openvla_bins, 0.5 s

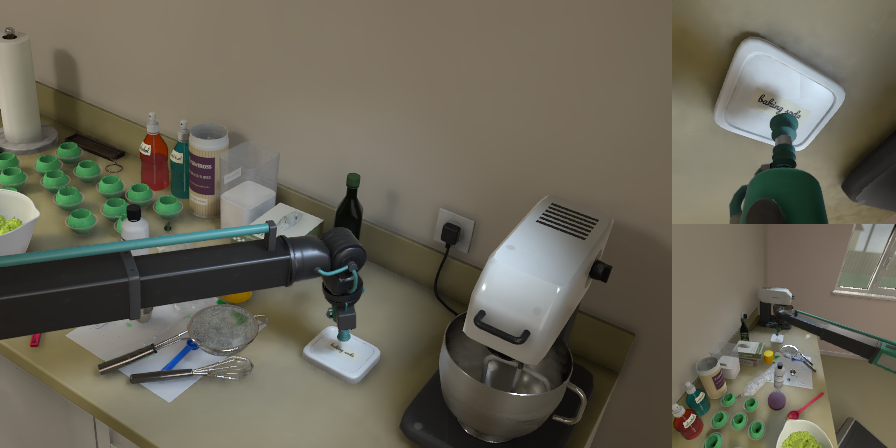R 14 204 1364, 3 81 58, 98 -12 13, 40. Camera 948, 9 -84 -54

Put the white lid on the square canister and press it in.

125 145 138 118 117 144 0
